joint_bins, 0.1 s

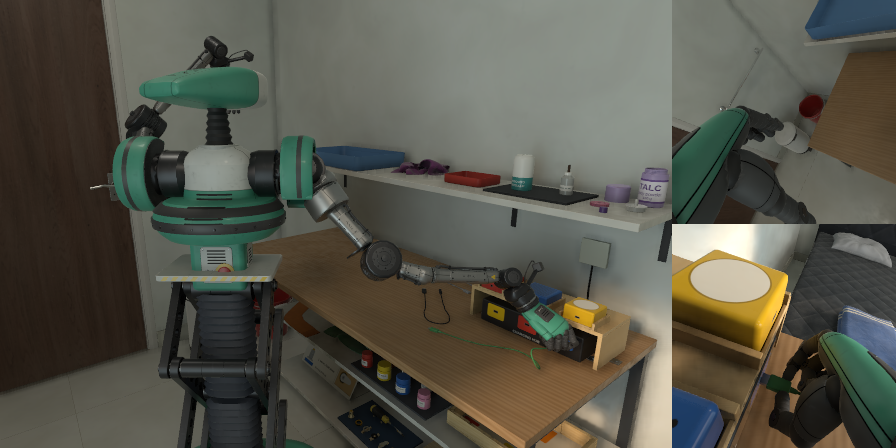R joints -21 34 82 54 1 -51 78, -83 -866 36, 23 -32 -92, -82 -58 0, 4, tips 17 32 106, 18 60 108, 6 44 67, -10 42 59, -21 41 54. L joints 114 20 -54 79 68 -115 49, 484 78 625, 0 0 -100, -100 0 0, 96, tips 15 12 123, 21 -106 124, 4 -106 125, -13 -107 122, -28 -104 102. Torso joints 326. Base. Camera -1097 -320 636, 97 2 -26, 2 -100 -1

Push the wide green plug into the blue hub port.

128 129 128 127 128 129 128 5 129 129 128 128 128 128 128 128 128 128 128 128 128 128 128 128 128 128 128 128 128 128 255 128 128 128 128 128 128 128 128 128 128 128 128 128 128 128 128 128 128 128
